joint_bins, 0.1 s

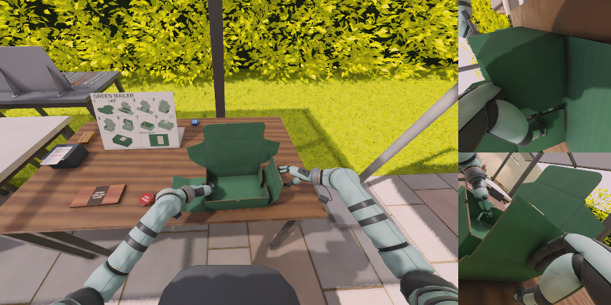R joints 13 40 -9 96 110 -64 -32, 463 -217 86, 14 46 -88, 57 69 45, 35, tips 12 15 105, 17 62 105, 3 63 105. L joints 9 21 -25 106 50 -44 -71, 471 95 40, 80 -2 -60, -3 100 -7, 0, tips 11 -33 104, 18 -42 105, 7 -43 106. Torso joints 291. Base. Head 0 42. Camera 112 -2 620, 69 0 -72, 0 -100 0

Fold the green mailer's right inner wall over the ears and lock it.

139 126 124 115 147 108 110 113 128 128 128 128 128 128 128 128 128 128 128 128 128 128 128 128 1 128 128 128 128 128 128 128 128 128 128 128 128 128 128 128
